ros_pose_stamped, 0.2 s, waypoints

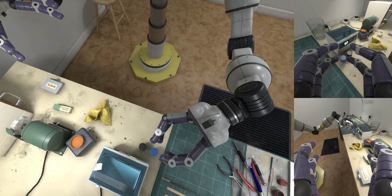R 715 -323 275, 18 93 -33, 97 -22 -8, 202, tips 29 -117 235, 29 116 235, -29 116 235, -29 -116 235. L 977 265 124, 62 -66 -42, -73 -69 1, 41, tips 29 37 234, 29 -30 233, -29 -30 233, -29 29 233. Camera 1024 222 682, -36 -12 -92, -29 96 -1
right_pose: {position: {x: 0.7148, y: -0.3234, z: 0.2753}, orientation: {x: -0.652, y: -0.492, z: -0.430, w: 0.385}}
right_gripper: {position: 0.2017}
right_thumb: {thumb_x: 0.0295, thumb_y: -0.1166, thumb_z: 0.2346}
right_index: {index_x: 0.0295, index_y: 0.1164, index_z: 0.2347}
right_middle: {middle_x: -0.0295, middle_y: 0.1164, middle_z: 0.2347}
right_ring: {ring_x: -0.0295, ring_y: -0.1164, ring_z: 0.2347}
left_pose: {position: {x: 0.9771, y: 0.2650, z: 0.1243}, orientation: {x: 0.775, y: -0.331, z: 0.493, w: 0.217}}
left_gripper: {position: 0.0413}
left_thumb: {thumb_x: 0.0295, thumb_y: 0.0372, thumb_z: 0.2337}
left_index: {index_x: 0.0295, index_y: -0.0298, index_z: 0.2331}
left_middle: {middle_x: -0.0295, middle_y: -0.0298, middle_z: 0.2331}
left_ring: {ring_x: -0.0295, ring_y: 0.0294, ring_z: 0.2331}

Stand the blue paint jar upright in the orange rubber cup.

right_pose: {position: {x: 0.7147, y: -0.3237, z: 0.2753}, orientation: {x: -0.652, y: -0.492, z: -0.431, w: 0.385}}
left_pose: {position: {x: 0.9793, y: 0.2639, z: 0.1195}, orientation: {x: 0.779, y: -0.325, z: 0.494, w: 0.209}}
left_gripper: {position: 0.0174}
left_thumb: {thumb_x: 0.0295, thumb_y: 0.0232, thumb_z: 0.2307}
left_index: {index_x: 0.0295, index_y: -0.0128, index_z: 0.2281}
left_middle: {middle_x: -0.0295, middle_y: -0.0128, middle_z: 0.2281}
left_ring: {ring_x: -0.0295, ring_y: 0.0134, ring_z: 0.2281}
